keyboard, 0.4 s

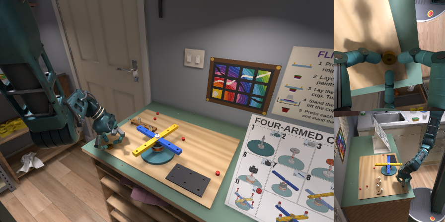R -261 522 605, 0 100 0, -99 0 -17, 34, tips 0 -25 136, 22 13 136, -22 13 136. Base. Camera 547, -1 50 87, 100 1 0

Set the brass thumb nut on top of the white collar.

> f13
